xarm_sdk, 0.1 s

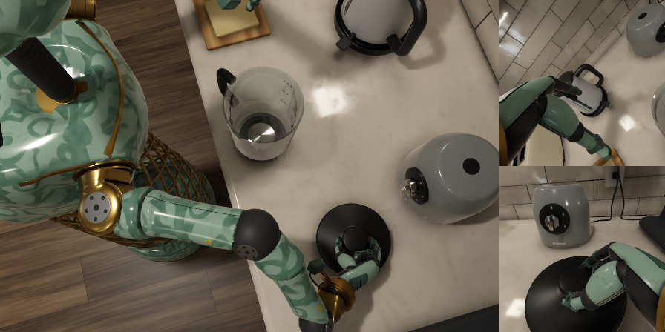R 467 -337 37, 20 72 -67, 96 -27 0, 30, tips 13 10 105, 12 69 105, 5 37 56. L 416 46 308, 0 0 -100, -100 0 0, 81, tips 13 10 103, 18 -89 104, 3 -89 105. Camera 255 -350 933, 6 23 -97, 96 -27 -1
right.set_servo_cartesian([466.5, -336.9, 37.4, -179.7, -48.0, 74.0])
right.set_gripper_position(315)
right.move_thumb(12.6, 10.5, 104.7)
right.move_index(12.3, 68.7, 105.5)
right.move_middle(5.3, 37.1, 56.2)
left.set_servo_cartesian([415.6, 46.4, 308.1, 179.9, 0.1, -89.9])
left.set_gripper_position(850)
left.move_thumb(12.7, 10.3, 103.3)
left.move_index(17.8, -89.0, 104.3)
left.move_middle(3.5, -89.5, 105.3)

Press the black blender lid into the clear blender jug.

right.set_servo_cartesian([467.0, -337.3, 54.3, -179.7, -48.0, 74.0])
right.set_gripper_position(157)
right.move_thumb(13.6, 29.9, 101.6)
right.move_index(14.2, 49.0, 102.5)
right.move_middle(5.3, 37.1, 54.2)
left.set_servo_cartesian([416.0, 46.1, 308.1, 179.9, 0.1, -89.9])
